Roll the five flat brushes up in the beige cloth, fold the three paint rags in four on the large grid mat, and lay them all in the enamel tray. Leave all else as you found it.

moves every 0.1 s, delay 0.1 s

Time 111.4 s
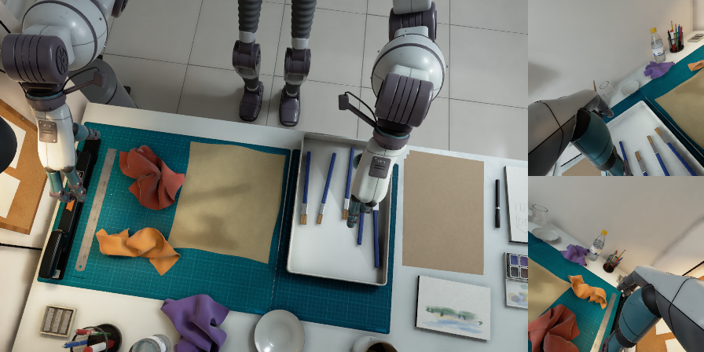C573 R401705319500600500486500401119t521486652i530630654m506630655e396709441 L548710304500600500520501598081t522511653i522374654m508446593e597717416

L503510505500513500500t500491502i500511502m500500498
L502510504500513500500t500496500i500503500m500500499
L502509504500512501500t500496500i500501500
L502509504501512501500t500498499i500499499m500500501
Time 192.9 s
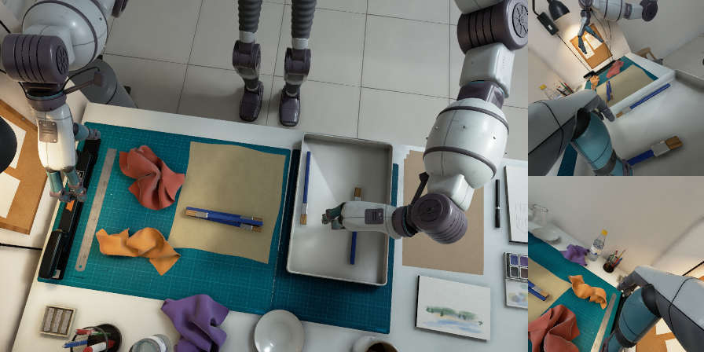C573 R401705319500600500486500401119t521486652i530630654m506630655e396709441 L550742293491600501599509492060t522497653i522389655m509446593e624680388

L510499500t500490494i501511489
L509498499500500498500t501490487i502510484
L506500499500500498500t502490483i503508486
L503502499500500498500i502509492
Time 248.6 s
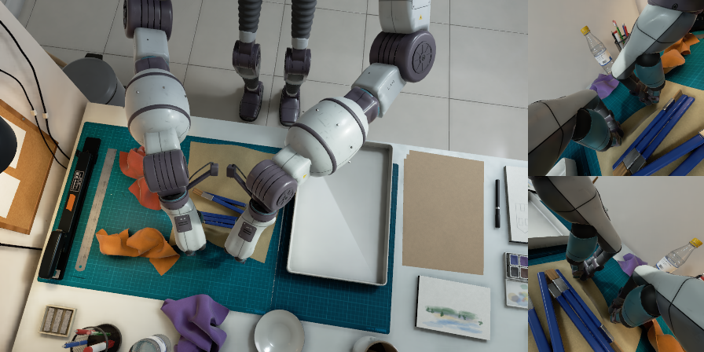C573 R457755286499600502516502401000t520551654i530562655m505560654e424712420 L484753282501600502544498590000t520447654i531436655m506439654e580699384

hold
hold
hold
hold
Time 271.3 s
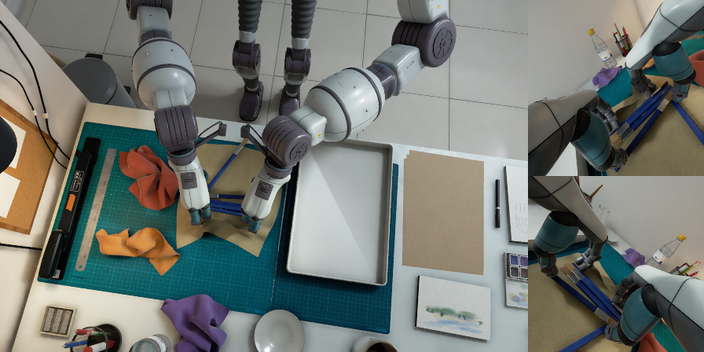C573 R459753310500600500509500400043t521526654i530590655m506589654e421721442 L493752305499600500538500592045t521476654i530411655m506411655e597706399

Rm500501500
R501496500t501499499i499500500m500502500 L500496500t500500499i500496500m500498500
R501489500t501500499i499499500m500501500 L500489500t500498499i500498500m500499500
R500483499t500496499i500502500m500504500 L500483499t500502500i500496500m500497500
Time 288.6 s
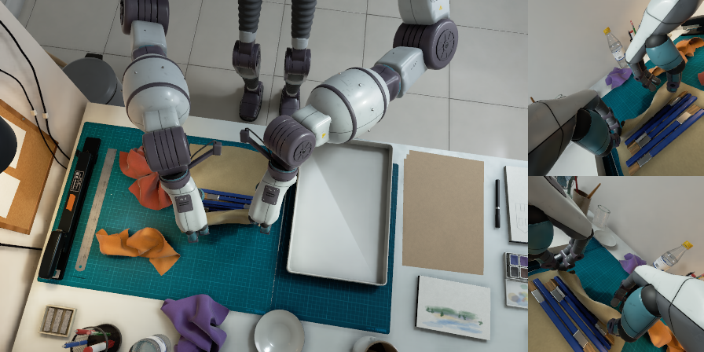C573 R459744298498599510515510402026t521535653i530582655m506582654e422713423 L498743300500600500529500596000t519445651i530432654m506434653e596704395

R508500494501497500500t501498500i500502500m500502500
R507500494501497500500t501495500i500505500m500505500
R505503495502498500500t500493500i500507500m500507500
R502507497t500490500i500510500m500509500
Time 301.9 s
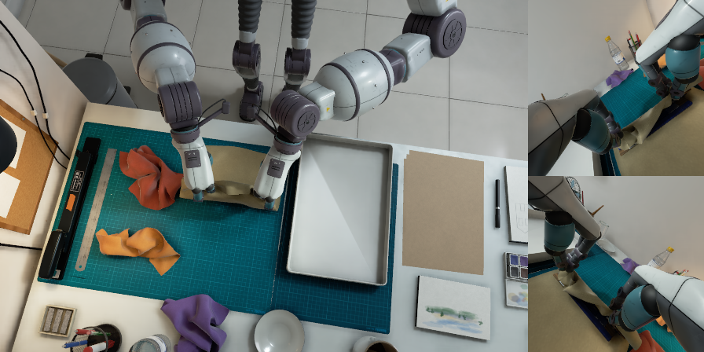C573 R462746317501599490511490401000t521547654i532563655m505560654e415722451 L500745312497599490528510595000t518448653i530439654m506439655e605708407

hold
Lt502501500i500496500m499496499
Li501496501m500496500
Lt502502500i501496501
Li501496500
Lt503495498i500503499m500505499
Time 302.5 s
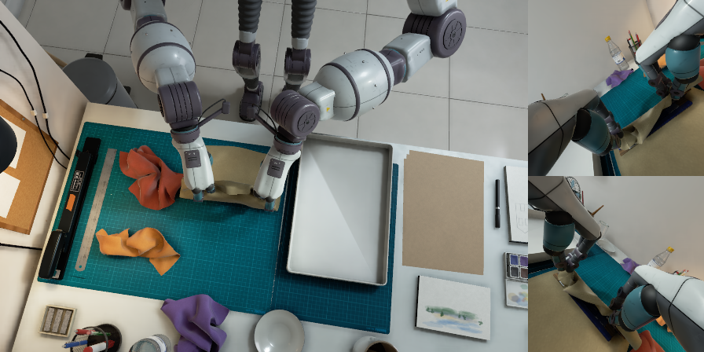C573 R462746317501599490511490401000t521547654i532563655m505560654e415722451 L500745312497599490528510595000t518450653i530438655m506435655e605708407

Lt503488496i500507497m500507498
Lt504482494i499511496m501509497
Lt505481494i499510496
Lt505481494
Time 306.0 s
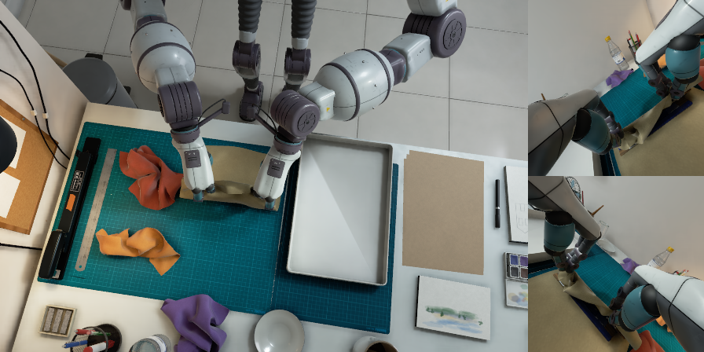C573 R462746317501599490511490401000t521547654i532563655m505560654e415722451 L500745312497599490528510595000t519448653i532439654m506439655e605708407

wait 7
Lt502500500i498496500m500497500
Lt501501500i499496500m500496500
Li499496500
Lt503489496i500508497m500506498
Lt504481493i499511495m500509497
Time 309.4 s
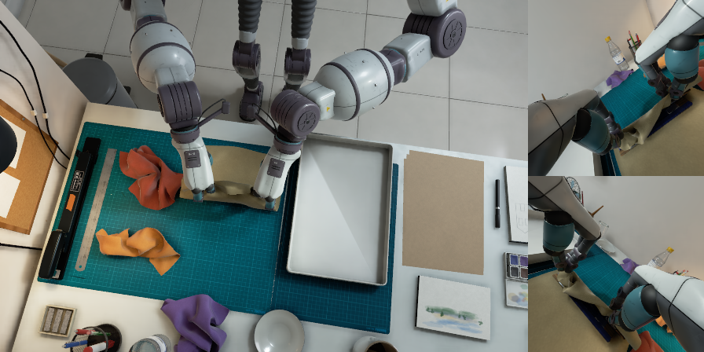C573 R462745317501599490511489401000t521547654i532563655m505560654e415722451 L500744312497599490528510595000t518449653i530440654m505439655e605708407

R498494496501501500500 L504492499500501500500t502503500i501492501m500494500
R498492494503502500500 L505488497500502500500t502500500i501495501m500499500
R497491492504502501500 L505485497500502500500t502503500i501491501m500496500
R497492491504502501500 L506486497500502500500t502500500i501493501m501500500
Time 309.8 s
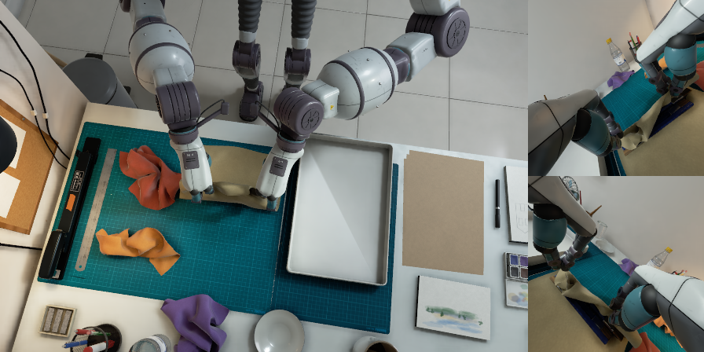C573 R462743315501600491510491401000t521547654i532563655m505560654e416721448 L501741312497599490530510595000t518451653i530438655m505434655e607707406

R497492492504502501500 L506486497500503500500t502504500i500493500m500496500
R497491492504502500500 L506486497500503500500t501501500i499498500m500499500e510490493
R498491492504501500500 L505485497500502500500t501504500i499496500m500496500
R498492492503501500500 L505486497500502500500t501506500i500494500m500494500
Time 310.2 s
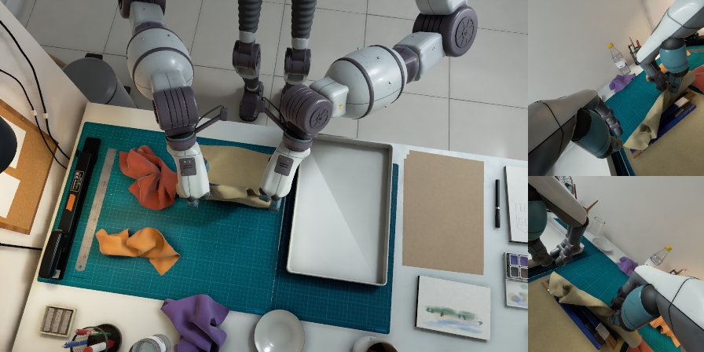C573 R460740312500600497507497400000t521547654i532563655m505560654e417719441 L504735311497599490533510594003t520454653i531431655m506431655e610704404

R498493492503502501500 L504489497500502500500t501508500i500491499m500491500
R497494492504502501500 L504493498500502500500t500510500i500490499m500489500
R497495492504501500500 L503496498500502500500t500511500i499489500m500489500
R497497492504501500500 L503496498501502500500t500511500i500490500m500490500
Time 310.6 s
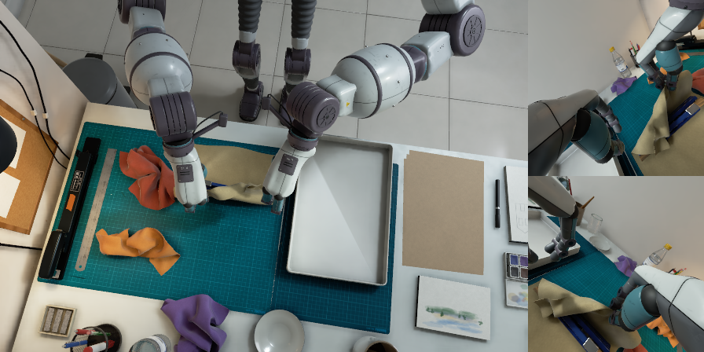C573 R459737309500600502505502400000t521547654i532563655m505560654e418717435 L505731310497599490536511593019t521462653i530422654m506422654e612701402

R497496492503501500500 L502496498501502500500i500493500m500493500
R497496492503501500500 L503495497500502500500
R497496492503501500500 L503495498
R498496493504501500500 L503495498500502501500
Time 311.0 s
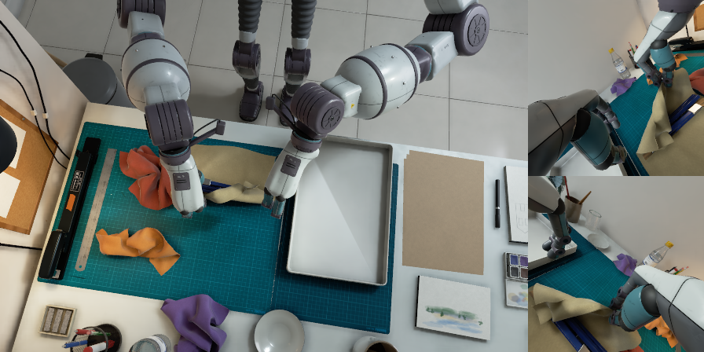C573 R458736306500600507504507400000t521547654i532563655m505560654e418715430 L506729309496599491538510592040t521472653i530412654m506412654e614699401

R499498495
hold
R499500500500501501500
hold
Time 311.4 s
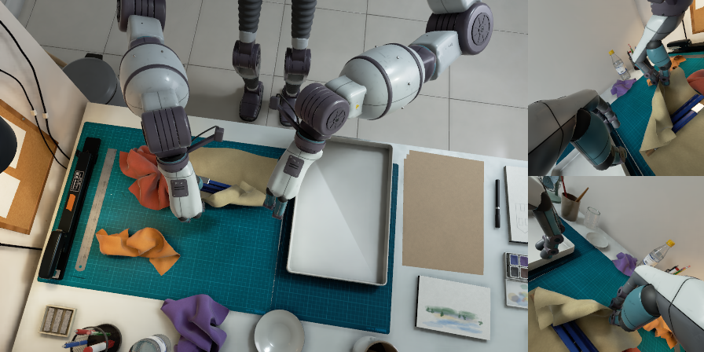C573 R458735304500599511503511401000t521547654i532563655m505560654e419713426 L507728308495599491540510591040t521472653i530412654m506411655e615698401

hold
hold
L500500500
hold
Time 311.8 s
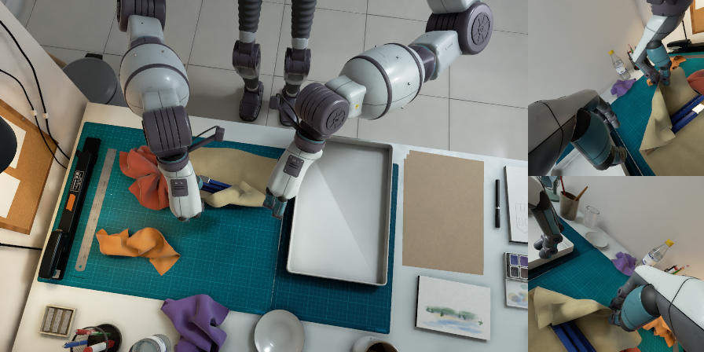C573 R457735304499599511502511401000t521547654i532563655m505560654e419713426 L507728308495599491540510591040t521472653i530412654m506411655e615699401

hold
hold
hold
hold
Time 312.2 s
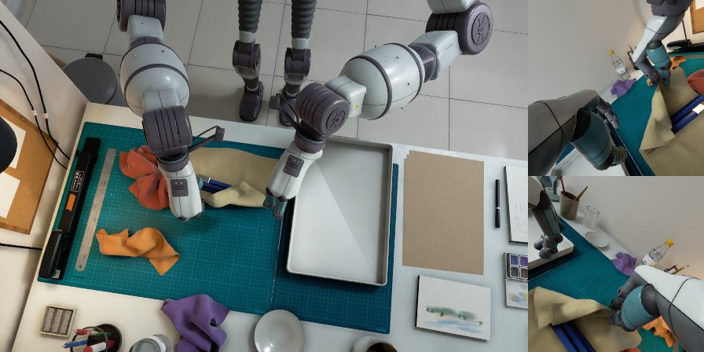C573 R457735304499599511502511401000t521547654i532563655m505560654e419713426 L507728308495599491540510591040t521472653i530412654m506411655e615699401

hold
hold
R499503494
R497506487501501500500
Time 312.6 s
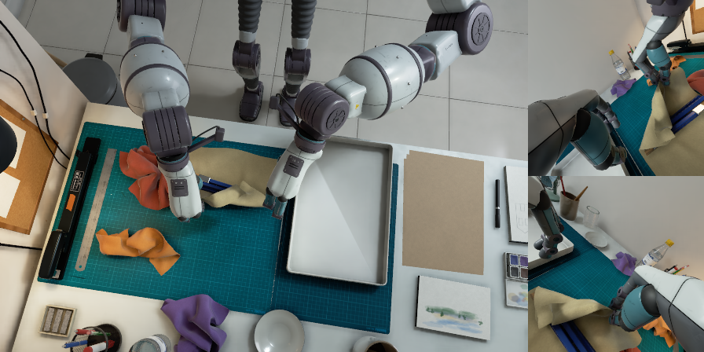C573 R457735304499599511502511401000t521547654i532563655m505560654e419713426 L507728308495599491540510591040t521472653i530412654m506411655e615699401

R496507483502502500500
R496506483
R497506484501501500500
R497507485501502500500
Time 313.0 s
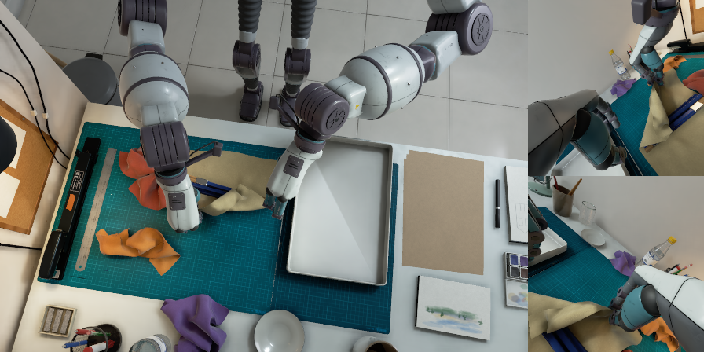C573 R456738298500599513500513401000t521547654i532563655m505560654e421711421 L507728308495599491540510591040t521472653i530412654m506411655e615698401

R497507485501502500500
R497509487501501500500
R497510487501501500500
R497510487
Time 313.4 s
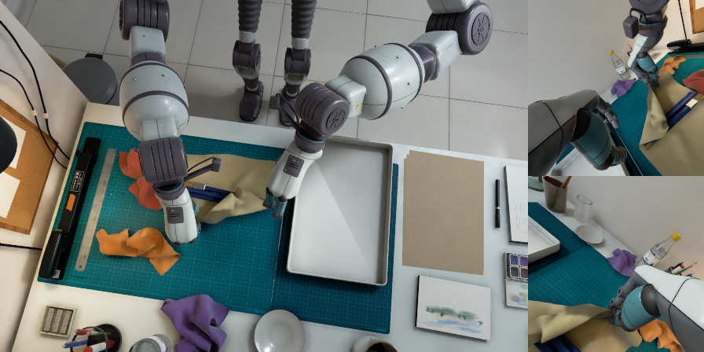C573 R455741292500599515499515401000t521547654i532563655m505560654e423709417 L507728308495599491540510591040t521472653i530412654m506411655e615699401

R497511487501502500500
R497511488
R498510487500501500500e501494490
R498509488500501500500e495492490
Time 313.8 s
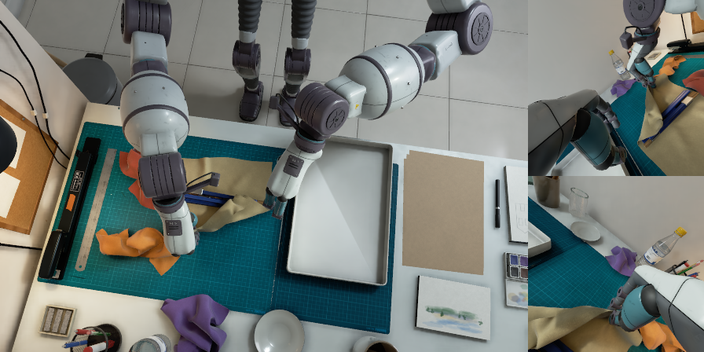C573 R454745286501599517497517401000t521547654i532563655m505560654e425707412 L507728308495599491540510591040t521472653i530412654m506411655e615699401

R498506493e494493493
hold
R500500500500500500500
hold
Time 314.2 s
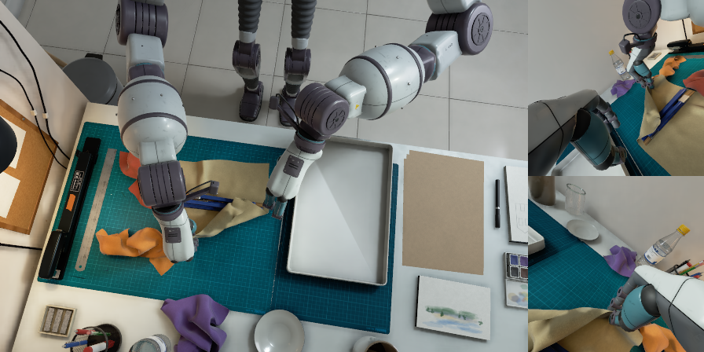C573 R453747284501599517496517402000t521547654i532563655m505560654e424704410 L507728308495599491540510591040t521472653i530412654m506411655e615698401

hold
R500500500
hold
hold
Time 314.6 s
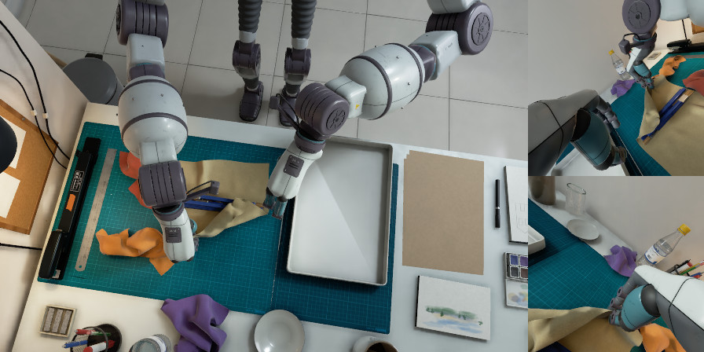C573 R453748284501598518496518402000t521547654i532563655m505560654e424704410 L507728308495599491540510591040t521472653i530412654m506411655e615699401

hold
hold
hold
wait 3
R501502504497500500500
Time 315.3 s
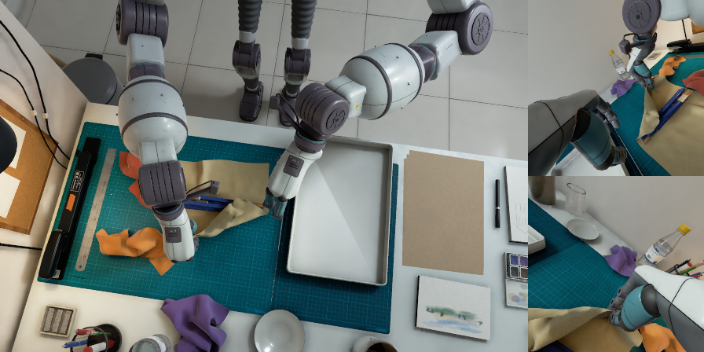C573 R453748284501598517496517402000t521547654i532563655m505560654e424704410 L507728308495599491540510591040t521472653i530412654m506411655e615699401

R501505508494500500500
R501507511493500500500
R501505509493500500500t504532487i496479491m502491495
R501503506t503521491i497488495m502499497
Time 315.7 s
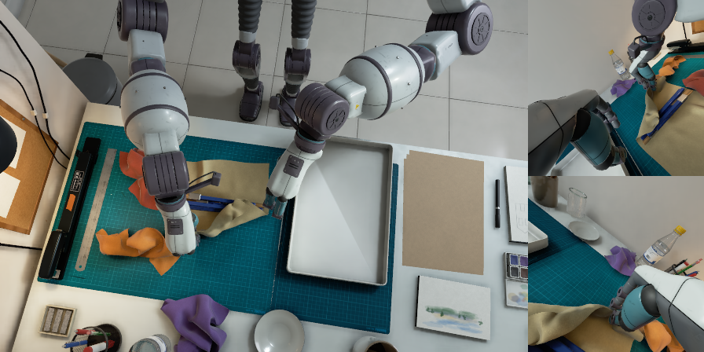C573 R454749287501600510496510401000t521547654i532563655m505560654e423708415 L507728308495599491540510591040t521472653i530412654m506411655e615699401

Rt501501497i498506499m501513500
R500500499499500500500t501487499i499517501m501523502
Rt501485500i499520500m500519501
Rt500485501i499517499m500512500
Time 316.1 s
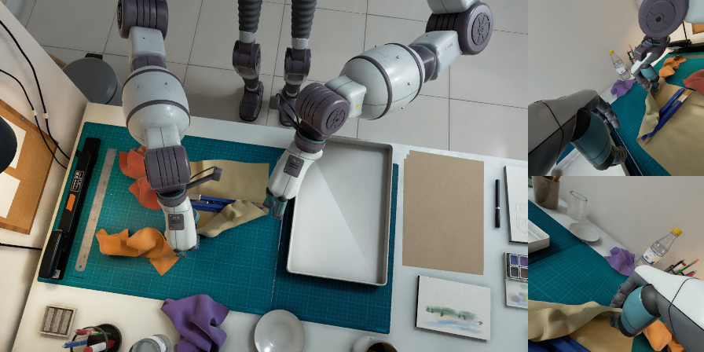C573 R454750287500600507496507400012t522542653i530573655m506577655e422710419 L507728308495599491540510591040t521472653i530412654m506411655e615698401

Rt500494500i499507499m500503499
hold
hold
Ri500499500
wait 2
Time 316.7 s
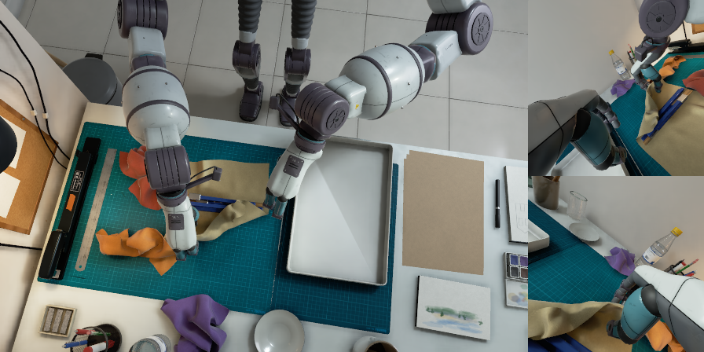C573 R454750287500600507496507400030t522532653i529583654m506583655e422710419 L507728308495599491540510591040t521472653i530412654m506411655e615699401

hold
R500491502t500499500i500501500m500501500 L496502498t500498500m500501500
R500483503t500498500i500503500m500502500 L492505496t500496500i500504500m500504500
R499478503 L490506496t500495500m500505500
R497480504t500498500m500502500 L489507496500501499500i500504500
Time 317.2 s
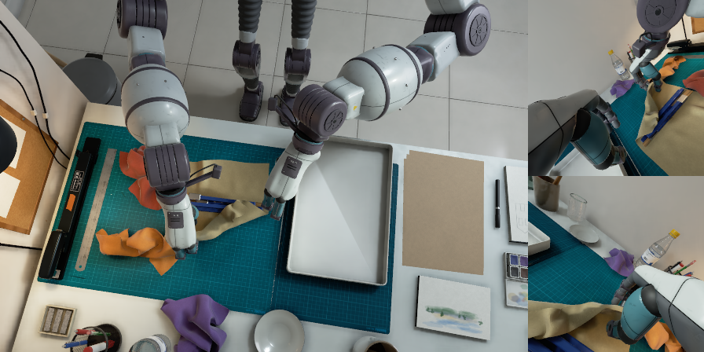C573 R454748288500600507496507400031t522532653i529584654m506584655e421710419 L506728308495599491540510591039t521472653i530412654m506412654e613699400

R486481507499496500500 L484509495501505498500t500496500m500501500
R473484509498493500500t500498500i500501500m500502500 L478510494503510498500t500499500m500501500
R464486510498491500500 L475511493504513498500i500501500
R464487511497490500500t500498500i500502500m500502500 L474512493504514498500t500501500
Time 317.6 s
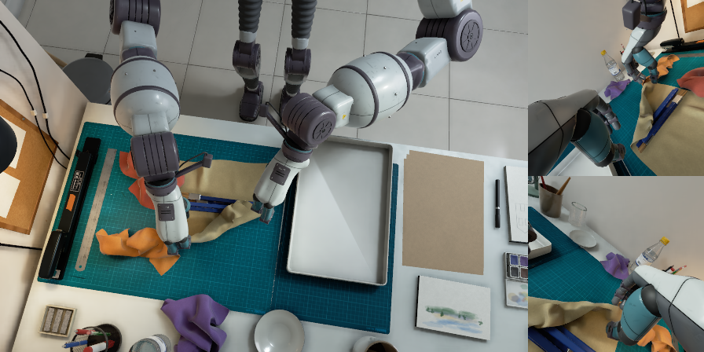C573 R449739291500600505501505400036t521530653i529586654m506586655e415709421 L499732306497600493546508588030t521466653i530416654m506416654e608699396

R465486511497490499500 L474512493504514498500
R468487510497491499500 L476512493504513498500
R479490506498494499500 L479511495503511499500
L482511496501509500500
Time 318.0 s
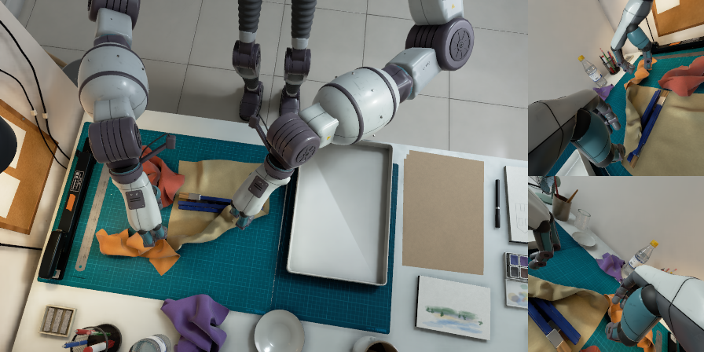C573 R436734294500600501513501401039t521528653i529588654m506588655e403706427 L490737304499600499561502579030t521467653i530417654m506417654e600696388

L484511496500507500500e490497492
L487510496500506500500
L492507498500504501500
L496502500500502501500
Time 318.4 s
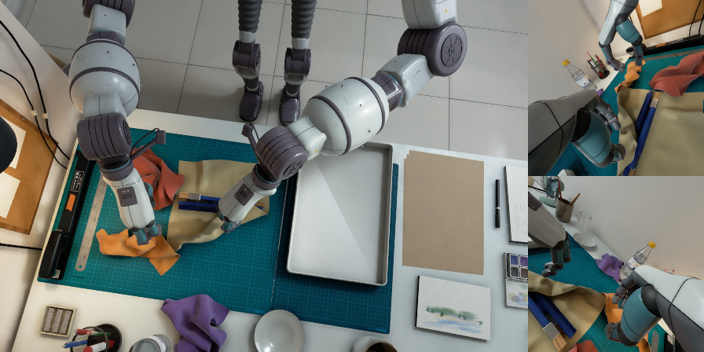C573 R432732295500600499517499401040t521528653i529588654m506588655e401706428 L482742301501600500571499570030t521467653i530417654m506417654e595695384

L499499500
hold
L500501500
L500505499501500498500
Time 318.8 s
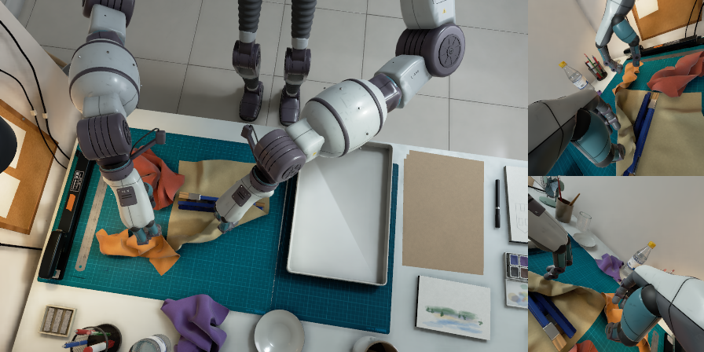C573 R432732295500600500516500401040t521528653i529588654m506588655e401706428 L481742301500600500573500569030t521467653i530417654m506417654e594695384

L499509499503500497500
L499512499504500496500
L499513499504500496500
L499512499504500496500
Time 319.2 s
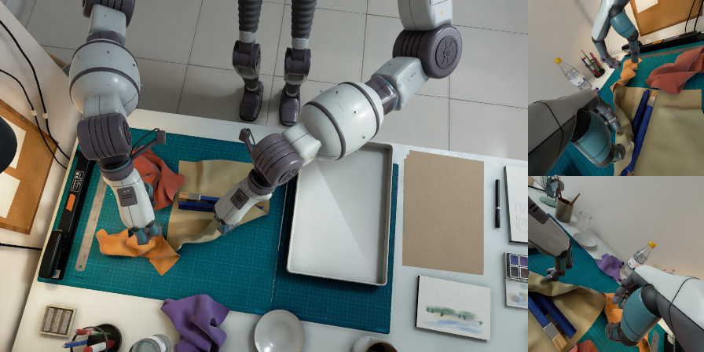C573 R432733295500600500516500401040t521528653i529588654m506588655e401706428 L481745301504600504573495569030t521467653i530417654m506417654e592695383

L499511500503500496500t500499500i500501500m500501500
L500507500t500497500
Lt501493498i500504499m500502499
L501499500t500498500i500502500m500502500
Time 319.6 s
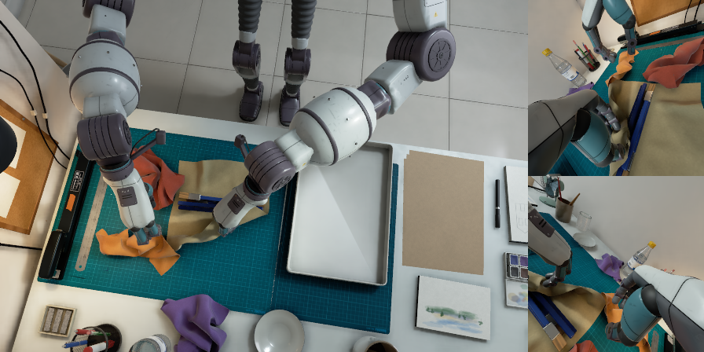C573 R432733295500600500516500401040t521528653i529588654m506588655e401706428 L481750301509599508572488568029t521467653i530417654m506417654e588694381

Lt500495499i500503500
L501500501t501488497i500507498m500504499
Lt501483495i500510497m500506498
Lt499504501i500499501m500501500
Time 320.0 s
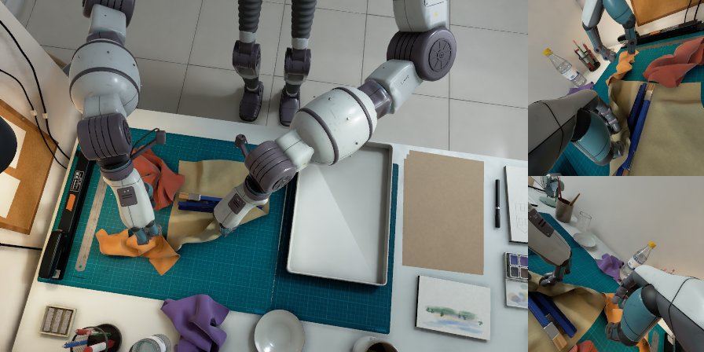C573 R432732295500600500516500401040t521528653i529588654m506588655e401706428 L481750301509599508572489568017t522459652i530422654m506420654e588694382

L501499500500500501500t499507503i500498502m500502501
L501499501i500498502
Lt501494499i500504499m500502500
Lt502480494i499512496m500506498
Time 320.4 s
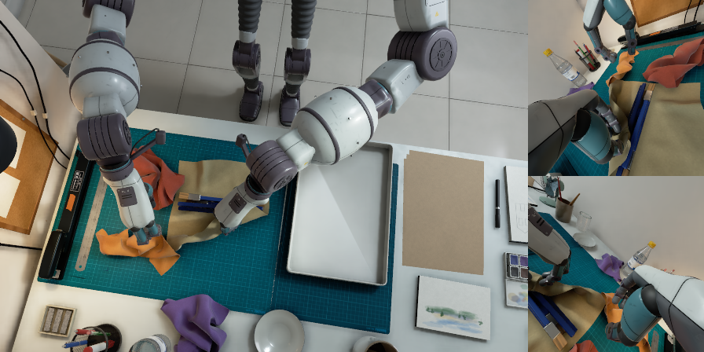C573 R432733295500600500516500401040t521528653i529588654m506588655e401706428 L481750302508599508572489568015t521459653i530424654m506424654e589695382

L501500500t503474490i499516494m500509496
L501500501t502480492
Li500512496
L501500501
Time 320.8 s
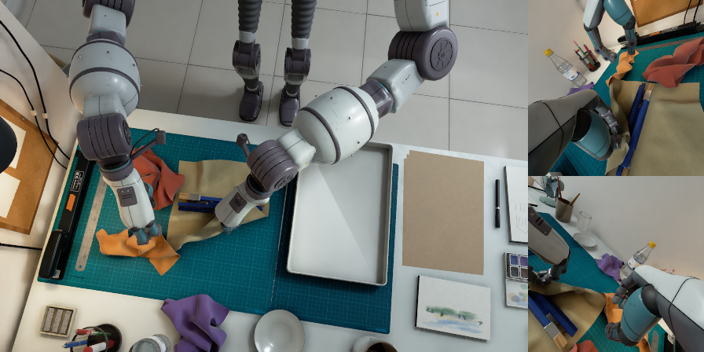C573 R432733295500600500516500401040t521528653i529588654m506588655e401706428 L481749302508599508572489568000t522447649i529429653m506432651e589695382

Lt503484494i500514495m501502500
Lm501503500
L500500501499500501500t503485494i499515494
Lt503484494i499516494m500504499
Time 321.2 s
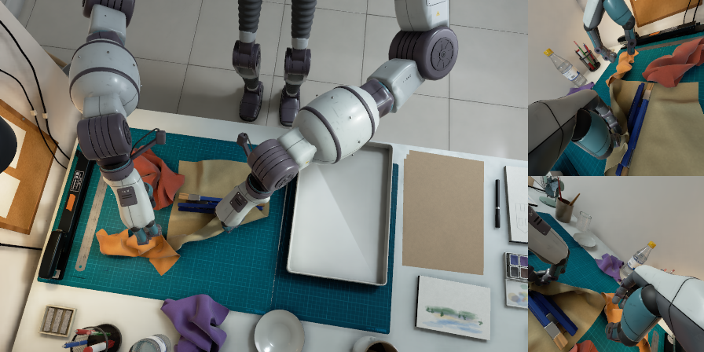C573 R432733295500600500516500401040t521528653i529588654m506588655e401706428 L482749302508599508572489568000t522445649i530429654m506432651e590695382

L501500500500500500500
hold
Lt503483493i500517494m500504499
hold
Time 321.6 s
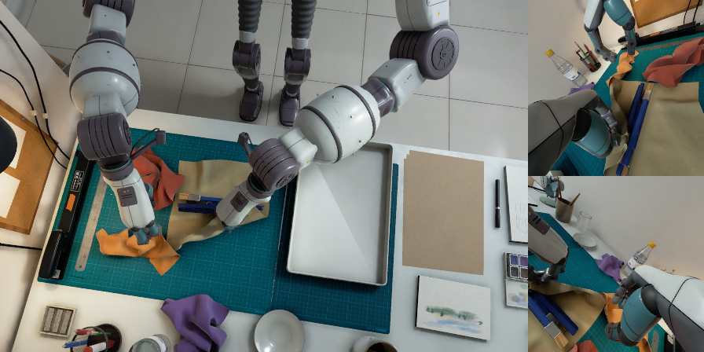C573 R432732295500600500516500401040t521528653i529588654m506588655e401706428 L482749302507599507572490568000t521445650i529428654m506433652e590695383

hold
Li499518493m500504499
Lt503483493
L500498500m500504498
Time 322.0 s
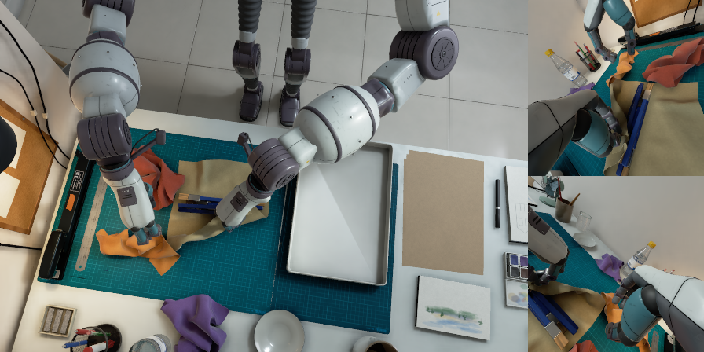C573 R432732295500600500516500401040t521528653i529588654m506588655e401706428 L482749302507599507572490568000t521444650i530429654m506435652e590695383

L501494499499498501500t504482493i500519493m501504498
L502489499498497501500t504482492
L502487499498497502500
L501487498499497502500t503481492m500505498
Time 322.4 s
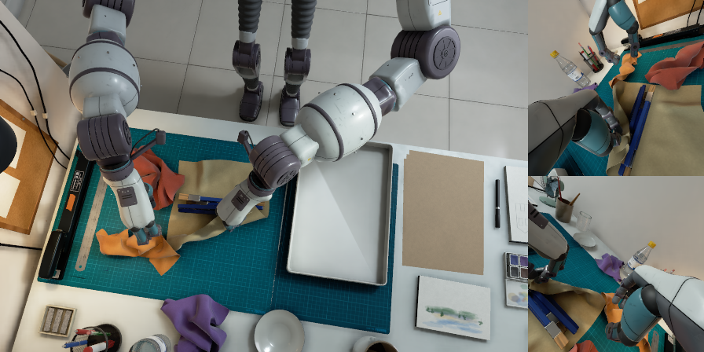C573 R432733295500600500516500401040t521528653i529588654m506588655e401706428 L482746302506600506571492570000t522444650i531430655m506435652e591695383

L502488498499497501500i498519492
L502488497499496501500
L505488495499495501500m500505497
L507488493500493500500
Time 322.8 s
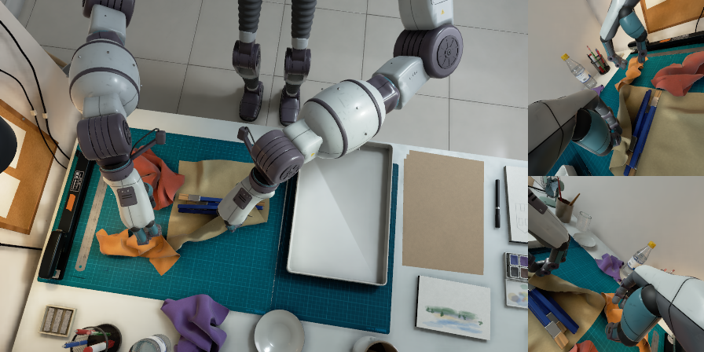C573 R432733295500600500516500401040t521528653i529588654m506588655e401706428 L483741301503600505567494574000t521444651i530430655m506435653e593695383

L508487492500493499500t503480491i499520492m501505497
L507488492500493500500
L508489492500493500500
L507490493499493500500
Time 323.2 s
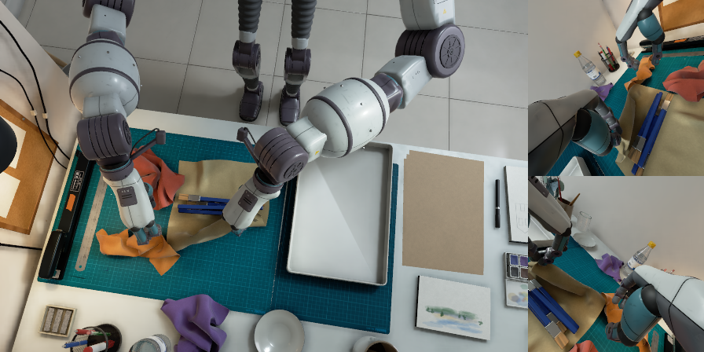C573 R432733295500600500516500401040t521528653i529588654m506588655e401706428 L486736298503600505559494580000t521444651i529430655m506435653e593694383

L504493496
hold
L500500500i500515493
Lm500505498
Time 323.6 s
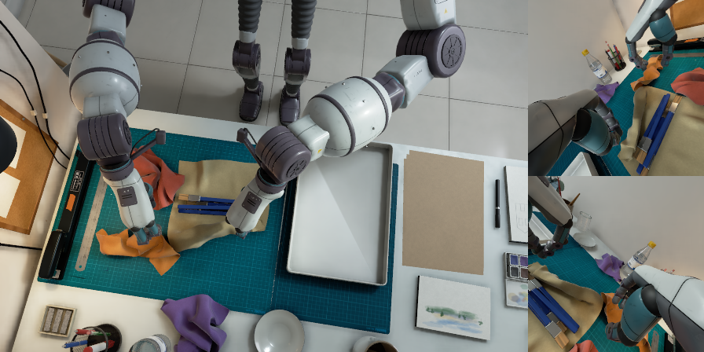C573 R432733295500600500516500401040t521528653i529588654m506588655e401706428 L488734296503600504555495583000t520442650i529434654m507436652e594694383

Lm500505498
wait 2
L498503503499496500500t504484493i498514494m500504498
L497507506497492501500t503493497i499508497m500501500
L496509509496490502500t501509501i500496500m499493502
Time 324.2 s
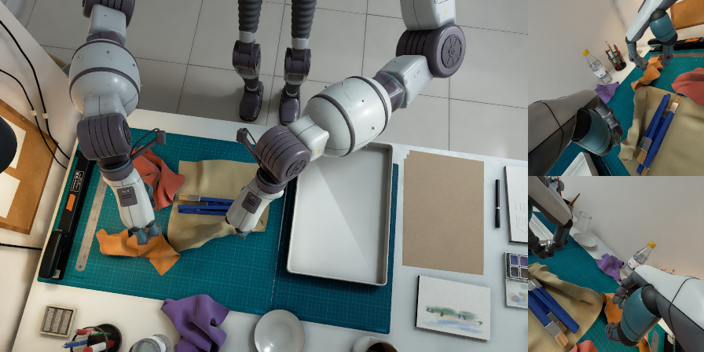C573 R432732295500600500516500401040t521528653i529588654m506588655e401706428 L488734296503600504555495583000t520442650i531434654m506436652e593694383

L497508508496490502500t500513502i500495501
L496508508496490501500t500516502i501492501m499491502e497511510
L496509507496490501500t500509502i500495501m500496501
L495509508496490501500t500507501i500494500m500495500
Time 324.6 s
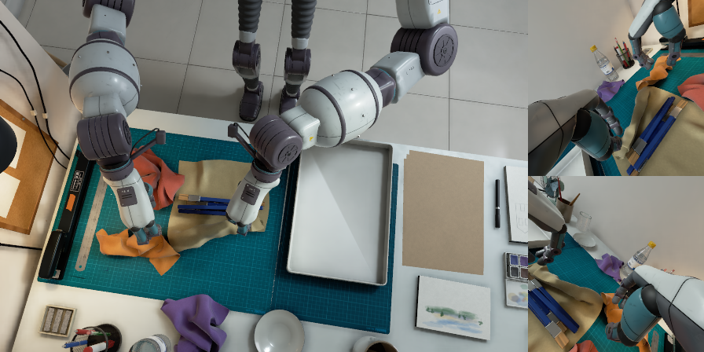C573 R432732295500600500516500401040t521528653i529588654m506588655e401706428 L486738299500600499541501591005t520454652i531428655m505429654e592699388

L495508508496490501500t501503501i499497500m500497500
L496508509496490501500t501506500i499495500m500494500
L497509508496490501500t501502500i499498500m500498500
L496508508496490501500t500505500i500496500m500496500
